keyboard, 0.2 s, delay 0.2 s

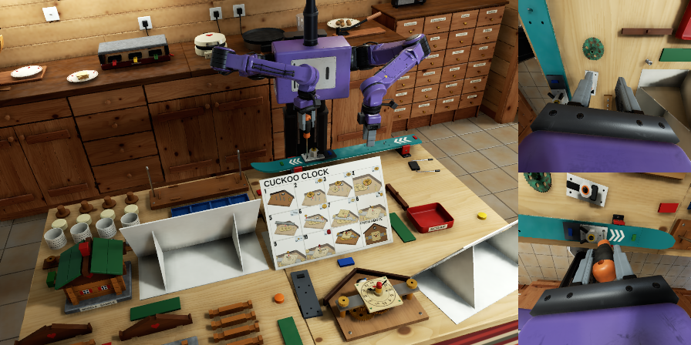R 137 851 1549, -1 100 -2, -86 -2 -51, 33. L 363 868 1437, 0 100 1, 7 1 -100, 42. Base. Camera 1078, -4 57 82, 100 6 0

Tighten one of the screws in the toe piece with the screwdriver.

R> f1 k1 e6 x32
